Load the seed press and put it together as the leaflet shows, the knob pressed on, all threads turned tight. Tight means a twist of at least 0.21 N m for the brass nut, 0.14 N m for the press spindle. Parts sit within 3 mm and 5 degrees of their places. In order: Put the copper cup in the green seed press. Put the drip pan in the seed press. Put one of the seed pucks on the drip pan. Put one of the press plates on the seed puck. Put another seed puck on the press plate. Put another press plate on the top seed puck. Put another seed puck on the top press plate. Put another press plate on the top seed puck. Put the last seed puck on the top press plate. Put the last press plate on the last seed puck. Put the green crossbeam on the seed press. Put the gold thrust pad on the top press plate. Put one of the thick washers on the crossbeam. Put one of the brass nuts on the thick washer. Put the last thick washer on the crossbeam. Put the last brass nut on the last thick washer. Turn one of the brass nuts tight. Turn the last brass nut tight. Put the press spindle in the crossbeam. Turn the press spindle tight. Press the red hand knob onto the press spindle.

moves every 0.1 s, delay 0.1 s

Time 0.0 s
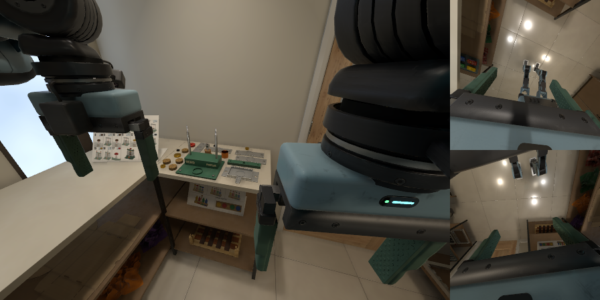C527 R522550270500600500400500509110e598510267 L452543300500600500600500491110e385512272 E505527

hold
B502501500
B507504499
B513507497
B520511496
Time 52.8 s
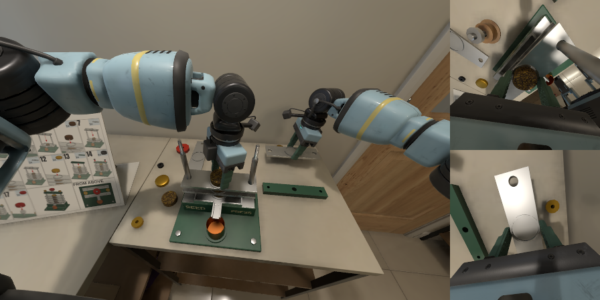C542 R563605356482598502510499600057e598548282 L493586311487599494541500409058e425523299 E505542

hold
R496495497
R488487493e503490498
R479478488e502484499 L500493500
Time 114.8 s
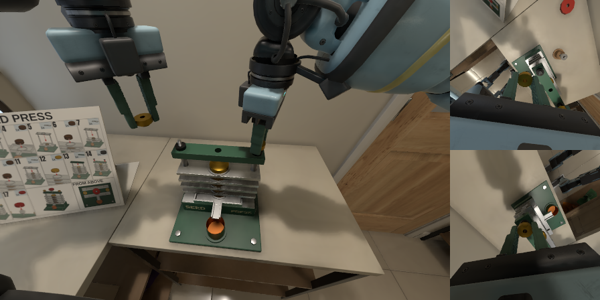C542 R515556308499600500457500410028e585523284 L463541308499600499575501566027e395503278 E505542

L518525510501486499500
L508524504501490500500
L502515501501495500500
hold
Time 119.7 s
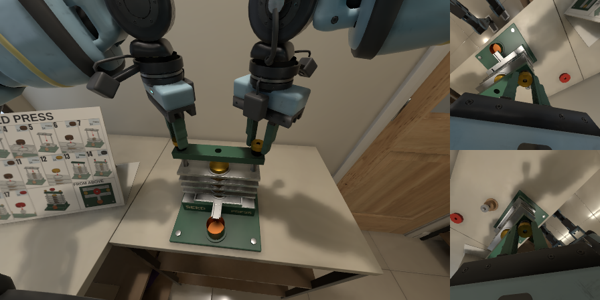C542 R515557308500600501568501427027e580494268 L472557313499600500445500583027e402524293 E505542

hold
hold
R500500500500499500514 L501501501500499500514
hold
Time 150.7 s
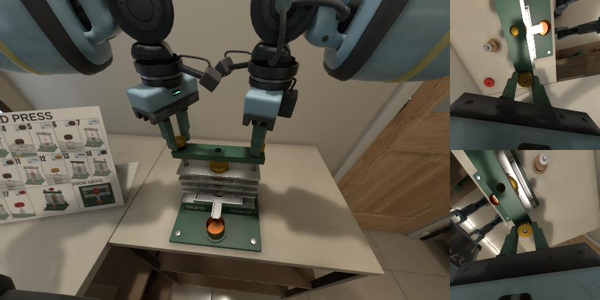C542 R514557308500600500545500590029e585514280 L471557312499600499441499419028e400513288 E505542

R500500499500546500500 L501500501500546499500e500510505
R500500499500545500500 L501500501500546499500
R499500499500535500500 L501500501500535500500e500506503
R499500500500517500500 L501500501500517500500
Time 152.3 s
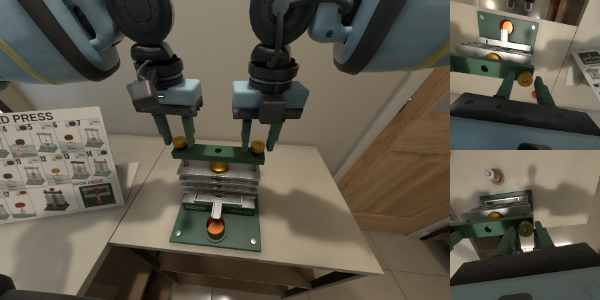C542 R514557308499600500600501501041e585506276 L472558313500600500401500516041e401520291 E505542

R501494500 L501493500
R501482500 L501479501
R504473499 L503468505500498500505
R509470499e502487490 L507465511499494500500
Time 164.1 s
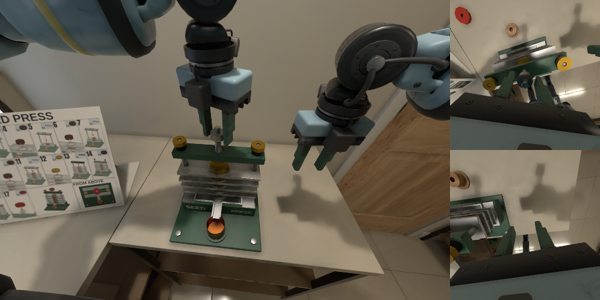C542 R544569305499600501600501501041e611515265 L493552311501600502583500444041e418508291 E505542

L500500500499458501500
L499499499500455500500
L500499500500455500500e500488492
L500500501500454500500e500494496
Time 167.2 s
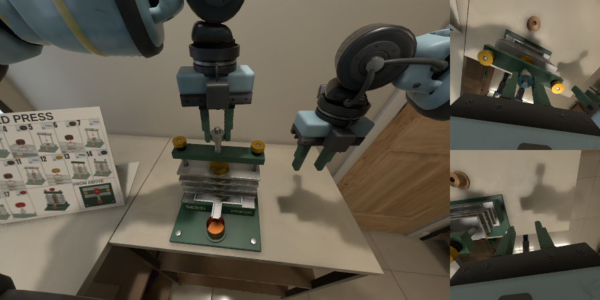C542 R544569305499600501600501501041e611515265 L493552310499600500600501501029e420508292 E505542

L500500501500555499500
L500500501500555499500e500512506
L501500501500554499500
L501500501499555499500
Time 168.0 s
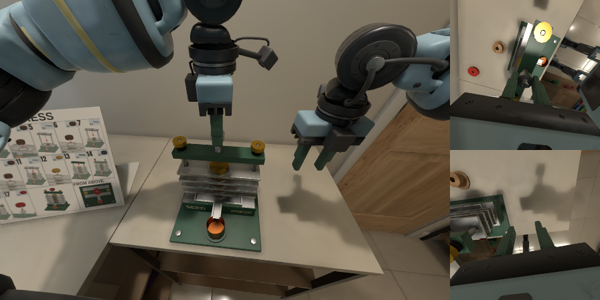C542 R544569305499600501600501501041e611515265 L493553311499600500494500400029e421519297 E505542

L501500501500555499500
L501500500500554499500
L501500500500553500500e500500500
L501500500500553500500e498495498
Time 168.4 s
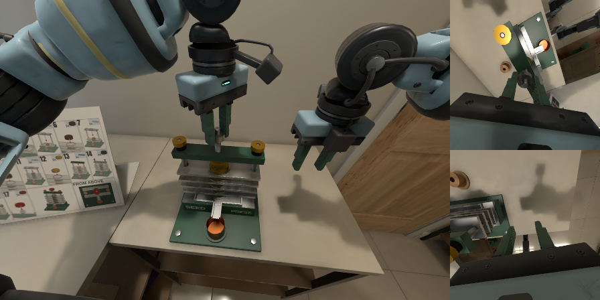C542 R544569305499600501600501501041e611515265 L493553311499600500423499436029e422524299 E505542

L501500500500554500500e500500500
L501500500500554500500e499498499
L501500500500552500500
L501500500500552500500e501506502
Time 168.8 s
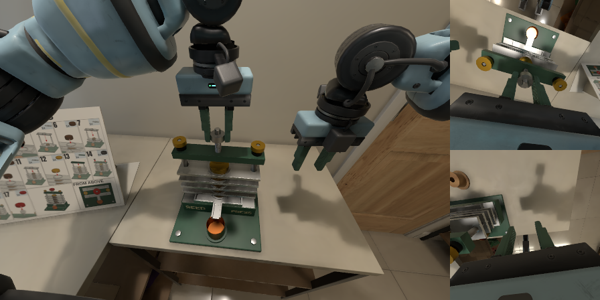C542 R544569305499600501600501501041e611515265 L493553311499600500401500511029e422523298 E505542

L500500500500552500500e500497499
L500500500500553500500e499497499
L500500500500553500500
L500500500500538500500
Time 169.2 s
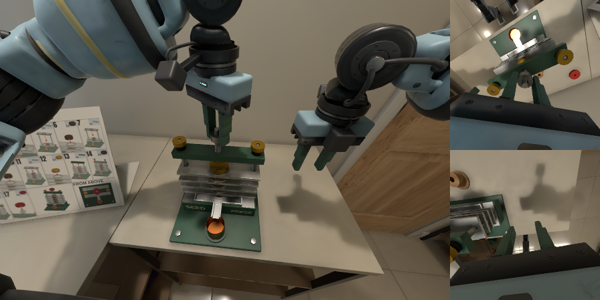C542 R544569305499600501600501501041e610515265 L493553311499600500438500578029e422523299 E505542

L500500500500516500500
hold
hold
L500500500500500500512
hold
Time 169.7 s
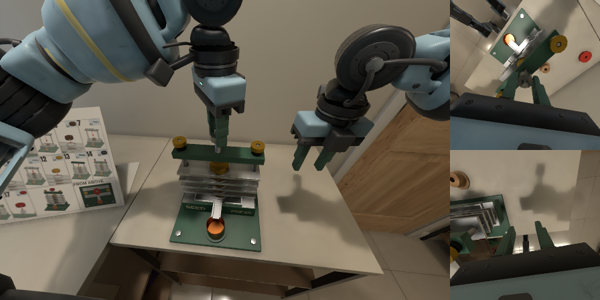C542 R544569305499600501600501501041e610515265 L493553311499600500458500591029e423526299 E505542

hold
hold
L500500500500494500500e497489496
L500500500500474500500e493480492
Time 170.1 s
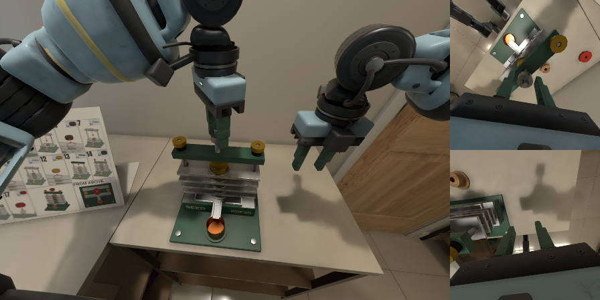C542 R544569305499600501600501501041e610515265 L493553311499600500458500591041e423526299 E505542

L500499500500456500500
L500499500499448500500
L500500501500446500500
L500500501500446500500
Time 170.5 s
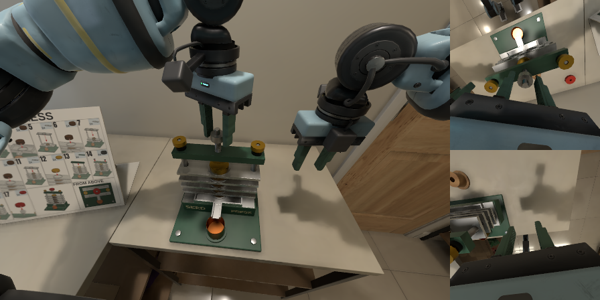C542 R544569305499600501600501501041e610515265 L493553311499600499416500555041e421519297 E505542

L500500499500446500500e498489495
L500500500500446500500
L500500500500445500500e499487494
L500501500500445500500
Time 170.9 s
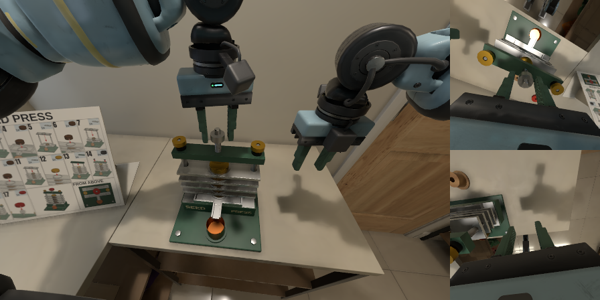C542 R544569305499600501600501501041e610515265 L493553311500600500403500476041e420515295 E505542

L499500500500446500500e499486493
L499500500500446501500
L500499500500445500500e500486492
L500500500500446500500
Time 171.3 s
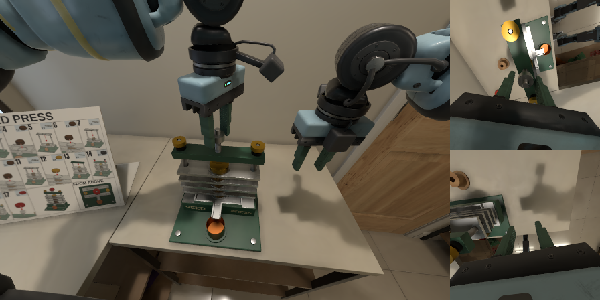C542 R544569305499600501600501501041e611515265 L493553311500600500452500412041e420510292 E505542

L500500499500446500500e501485491
L500500499500446500500
L500500500500446500500e502485490
L500500500500446500500
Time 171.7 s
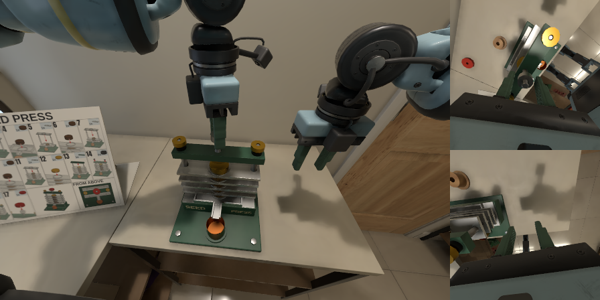C542 R544569305499600501600501501041e610515265 L493553310500600500531500405041e420503289 E505542

L500500500500445500500e504485490
L500500500500445500500
L500500500500446500500e505484488
L500500500500447500500
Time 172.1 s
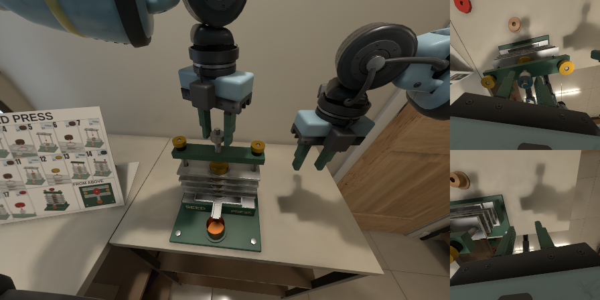C542 R544569305499600501600501501041e610515265 L493553311500600500591500459041e421497284 E505542

L500500500500448500500
L500500500500448500500e502497497
L500500500500448500500
L500500500500448500500e501499499
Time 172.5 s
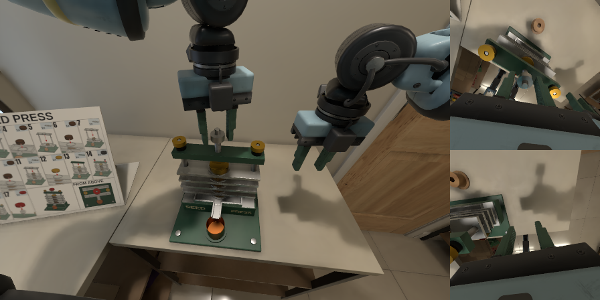C542 R544569305499600501600501501041e610515265 L493553310500600499593500536041e423492280 E505542

L501499500500449500500e499502502
L500500500500448500500
L500500501500447501500
L500500500500464500500
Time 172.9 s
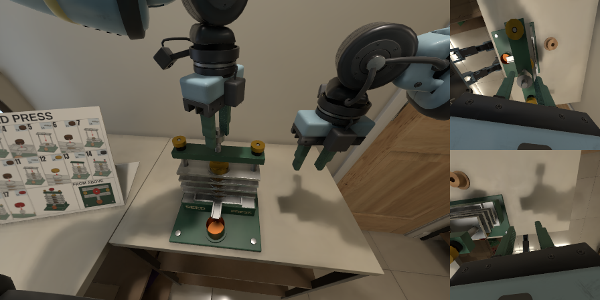C542 R544569305499600501600501501041e610515265 L493553310500600499541501591041e423491279 E505542

L500500500501486500500
hold
L500500500500500500479
hold
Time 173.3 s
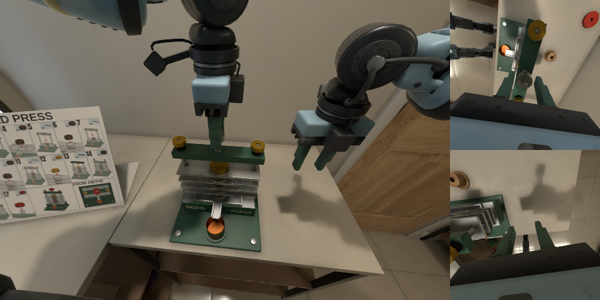C542 R544569305499600501600501501041e610515265 L493553311500600500509500600041e425489278 E505542

hold
hold
L500500501500502500500
L501500500500519500500e492518516
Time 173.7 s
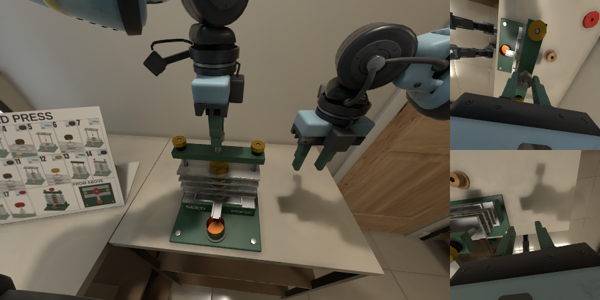C542 R544569305499600501600501501041e610515265 L493553310500600499509501600029e425489278 E505542

L501500500500540500500e485538531
L501500500499552499500
L501500500499554499500
L501500500499555499500
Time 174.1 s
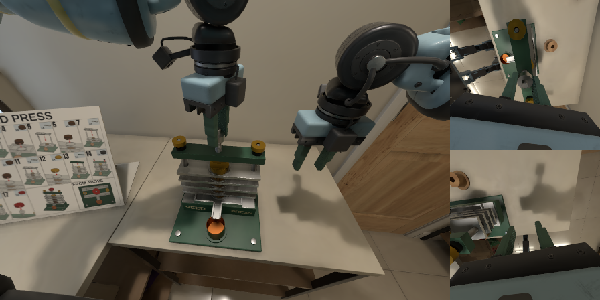C542 R544569305499600501600501501041e611515265 L493553310499600500556501583029e421500286 E505542

L500500500499555499500
L500500500500554499500
L500500500500553500500e499510506
L500500500500553500500e500505503
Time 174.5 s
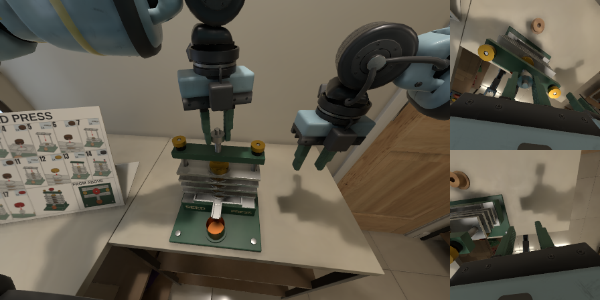C542 R544569305499600501600501501041e610515265 L493553310499600500599501517029e420508291 E505542

L500500500500554499500
L500500500499555500500e500512506
L500500500500554500500
L500500500500554499500
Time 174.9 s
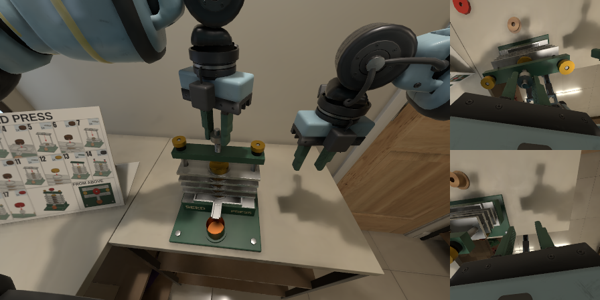C542 R544569305499600501600501501041e610515265 L493553310499600500580500440029e420512293 E505542

L500500500499554499500e501512506
L500500500500555500500
L500500500500555500500
L500500501499554500500e503512505
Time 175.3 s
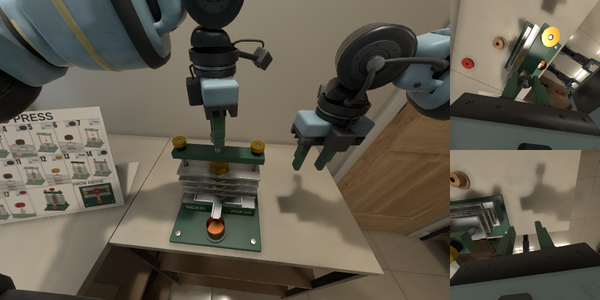C542 R544569305499600501600501501041e610515265 L493554311499600500510500401029e420518296 E505542

L500500501499554500500
L500500501500554500500e503510504
L500499501500555500500
L500499501500554500500e502505502
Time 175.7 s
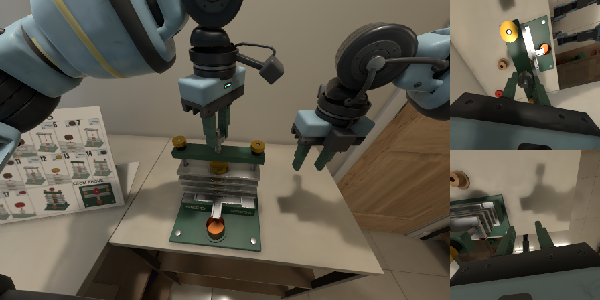C542 R544569305499600501600501501041e610515265 L493554311499600500434500425029e421523298 E505542

L500499501500553500500e499497499
L500499501500552500500e500497499
L501499501500551500500
L501499501500551500500e499498499
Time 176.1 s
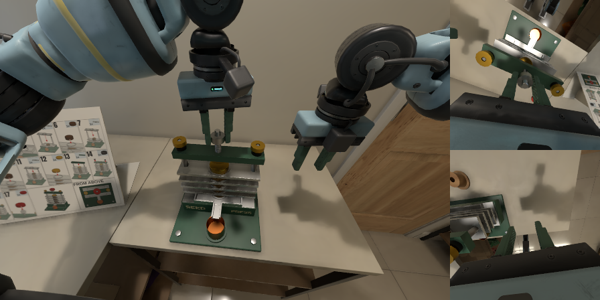C542 R544569305499600501600501501041e610515265 L493554311500600500400500496029e422524299 E505542

L501499501500552500500
L501499501500552500500e501503501
L501499501500553499500
L501499500500544499500
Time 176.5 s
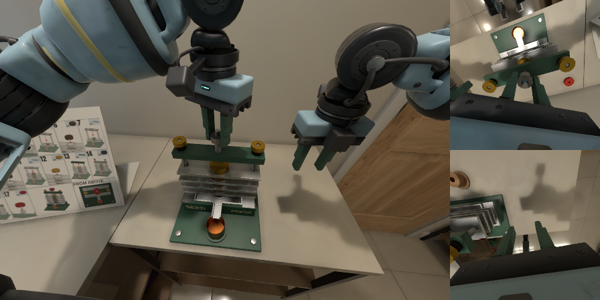C542 R544569305499600501600501501041e611515265 L493554311499600500426500567029e422525299 E505542

L501499500500523500500
hold
hold
L501499501500500500512
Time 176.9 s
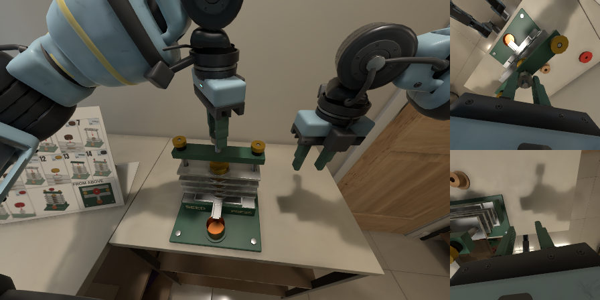C542 R544569305499600501600501501041e611515265 L493554310499600500458500591029e423527300 E505542

hold
hold
hold
L500501499500497500500e498494498
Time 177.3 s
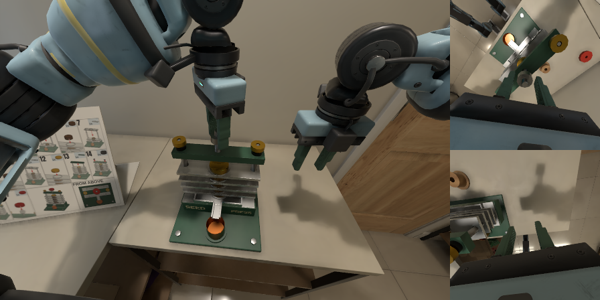C542 R544569305499600501600501501041e610515265 L493554311499600500458500591041e423527300 E505542

L500500499500479500500e495489496
L499500500500459500500e495486495
L500500500500448500500
L500500500500446500500
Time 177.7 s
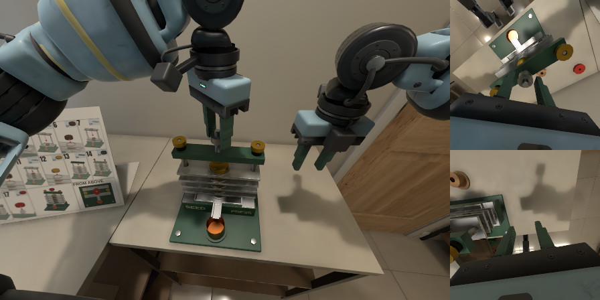C542 R544569305499600501600501501041e610515265 L493554311499600500432500574041e422523299 E505542

L500500500500446500500e497488495
L499500500500445500500
L500500500500445500500
L500500500500446500500e498489495
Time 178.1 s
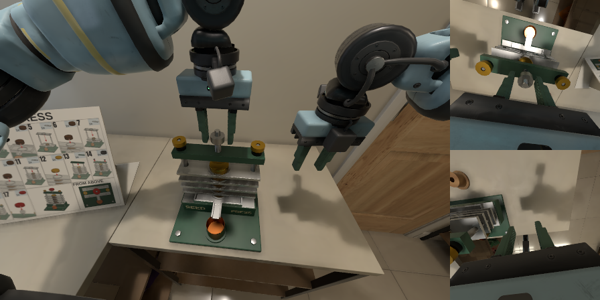C542 R544569305499600501600501501041e610515265 L493554311499600500400499500041e420519297 E505542

L500500500500446500500
L500499500500446500500e499487494
L500500500500446500500
L500500500500445500500e499486493
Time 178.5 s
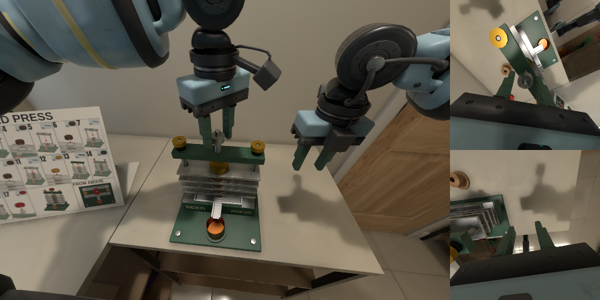C542 R544569305499600501600501501041e610515265 L493554311500600500431500427041e420514294 E505542

L499500500500445500500
L499500500500446500500e500486492
L500501500499446500500
L500499500500445500500e502485491
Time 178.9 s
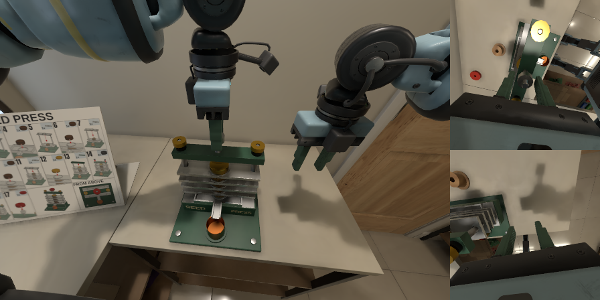C542 R544569305499600501600501501041e610515265 L493554311500600500507500400041e419508291 E505542

L500499500500446500500
L500500500500446500500e502485490
L500501500500446500500
L500500500500445500500e504484489
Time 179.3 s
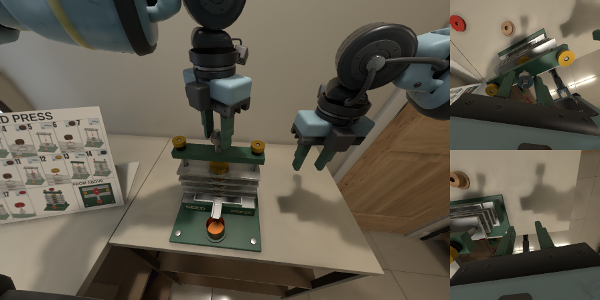C542 R544569305499600501600501501041e610515265 L493554311500600500578500437041e420502287 E505542

L500500499500446500500
L500499500500446500500e506484488
L500500500500447500500
L500500500500448500500
